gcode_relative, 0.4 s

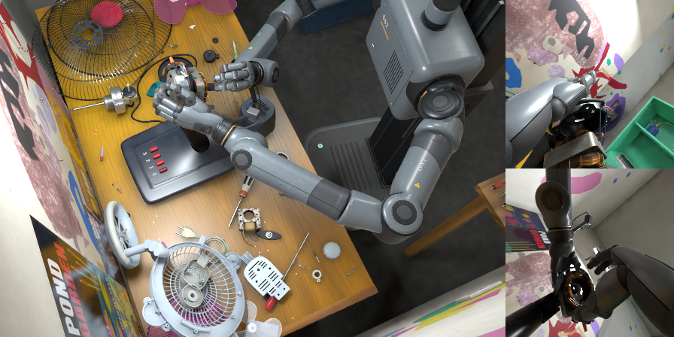R 594 23 350, 96 14 25, -29 45 84, 79, tips 17 -1 124, 28 95 125, 6 95 125, -13 40 66. L 669 38 413, 16 -99 1, -95 -16 -27, 0, tips 67 -95 79, 27 -81 104, 6 -85 111, -16 -79 105. Base. Camera 676 656 1384, -12 -36 -93, -98 22 4

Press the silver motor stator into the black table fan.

T1 G91 G1 X6.8 Y1.0 Z1.4 A0.5 B0.2 C-0.5 S77.3
T1 M100 (thumb) 0.0 3.7 0.4
T1 M100 (index) 0.4 -0.3 0.7
T1 M100 (middle) 0.0 -2.1 0.0
T2 G91 G1 X-0.4 Y-0.4 Z-0.2
